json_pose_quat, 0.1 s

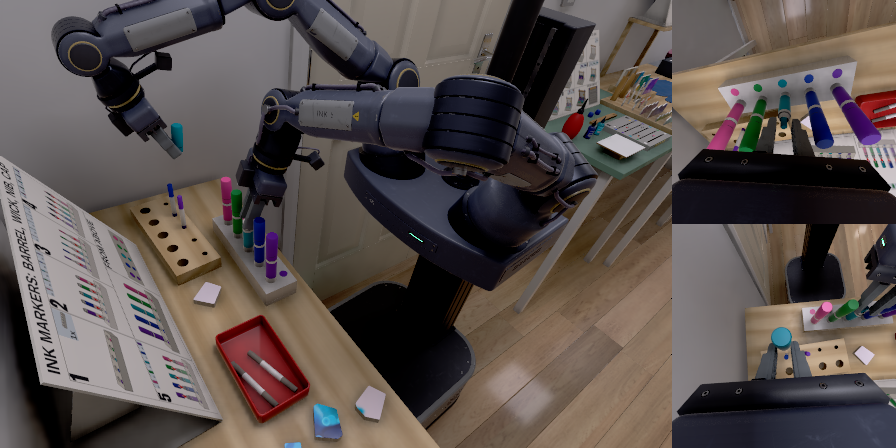R 530 -305 191, -47 3 -88, 6 100 0, 19. L 467 -127 117, 29 -11 -95, 34 94 0, 21. Base. Camera 760 401 631, -54 -54 -65, -77 62 12
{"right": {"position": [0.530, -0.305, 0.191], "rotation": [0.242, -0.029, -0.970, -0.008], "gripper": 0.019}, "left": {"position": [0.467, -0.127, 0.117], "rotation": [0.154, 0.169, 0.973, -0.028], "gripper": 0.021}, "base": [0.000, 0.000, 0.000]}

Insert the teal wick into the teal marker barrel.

{"right": {"position": [0.520, -0.264, 0.191], "rotation": [0.252, -0.029, -0.967, -0.006], "gripper": 0.000}, "left": {"position": [0.466, -0.127, 0.119], "rotation": [0.158, 0.169, 0.973, -0.027]}}
